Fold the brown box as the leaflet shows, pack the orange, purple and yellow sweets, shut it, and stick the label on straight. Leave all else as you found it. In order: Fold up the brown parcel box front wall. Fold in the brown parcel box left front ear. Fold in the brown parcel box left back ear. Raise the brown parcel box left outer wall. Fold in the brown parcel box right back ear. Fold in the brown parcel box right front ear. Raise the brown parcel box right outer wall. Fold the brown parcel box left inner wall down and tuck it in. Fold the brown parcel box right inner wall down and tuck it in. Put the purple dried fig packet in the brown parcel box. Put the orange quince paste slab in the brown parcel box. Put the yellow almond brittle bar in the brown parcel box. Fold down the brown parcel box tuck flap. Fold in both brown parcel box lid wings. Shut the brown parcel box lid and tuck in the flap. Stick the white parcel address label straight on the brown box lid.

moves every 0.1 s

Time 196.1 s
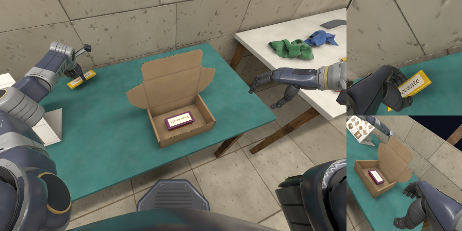C558 R575592327482598506430483569069t515505624i521588626m504588625r488589622l473591609e619590246 L373633397500600500574500433039t516481624i521426625m503427625r487427622l473431609e397572300 E500558

L505457491500503499500e485481490
L508464487500506499500e482483484
L510471482501509499500
L514476478502513499500t499480496r501503499
L517481474502516499500
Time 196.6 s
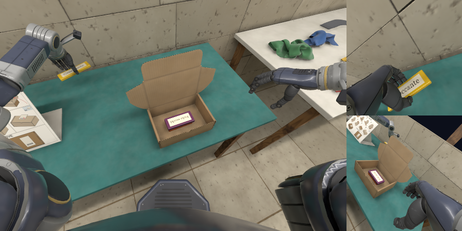C558 R575592327482598506430483569069t515505624i521588626m504588625r488589622l473591609e619590246 L377615391501600502567501426039t516481624i521426625m503427625r487427622l473431609e386566289 E500558

L519485472502518499500
L520489471502519499500
L520490471502519498500
L519491472502518498500e488504469
L519491472502518498500e490502471
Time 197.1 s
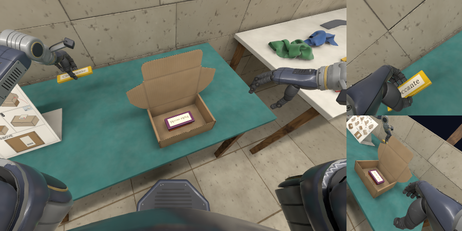C558 R575592327482598506430483569069t515505624i521588626m504588625r488589622l473591609e619590246 L388608375503600506535504407039t515482624i521427625m503427625r488427622l473431609e377568271 E500558

L519490472502519498500
L519490472502519499500
L519490472502518499500
L519490472502518498500
L519490473502518498500
